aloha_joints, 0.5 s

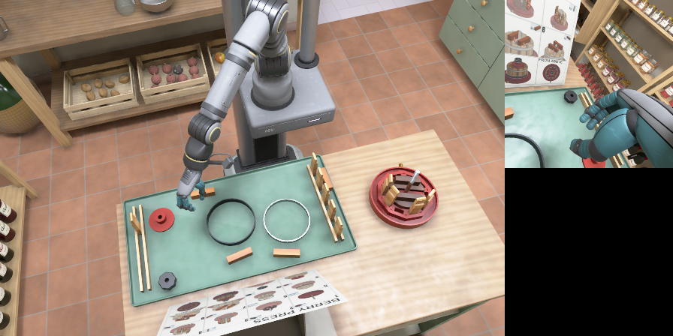R joints 10 17 -34 108 14 21 9, 437 -312 186, 11 8 -99, 53 -85 -1, 24, tips 13 21 104, 20 58 105, 5 58 105. Torso joints 585. Base. Camera 942 -228 1128, -51 8 -85, 24 97 -5
[0.171, 0.301, -0.599, 1.888, 0.250, 0.360, 0.160, 0.30, 0.013, 0.021, 0.104, 0.020, 0.058, 0.105, 0.005, 0.058, 0.105, 0.585, 0.000, 0.000, 0.000]

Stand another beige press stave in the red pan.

[0.324, 0.716, -0.733, 1.476, 0.283, 0.513, 0.408, 0.30, 0.013, 0.021, 0.104, 0.020, 0.059, 0.105, 0.005, 0.058, 0.105, 0.585, 0.000, 0.000, 0.000]
